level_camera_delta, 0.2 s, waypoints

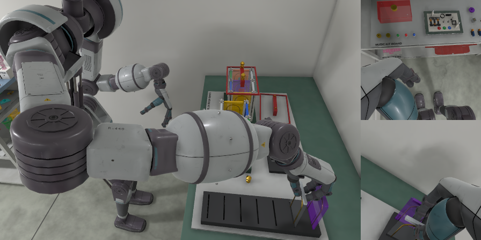R 302 632 392, 2 100 0, 98 -2 -19, 4, tips 21 44 153, 34 67 155, 9 69 155. L -205 848 1010, -63 66 -41, -71 -71 -4, 119, tips 21 14 152, 30 -130 154, 6 -130 154. Base. Camera 1635, -5 65 76, 100 7 0

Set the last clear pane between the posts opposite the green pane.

R500452501500500500496t502518494i498492497m499493496 L500500500500500500500 B500500500
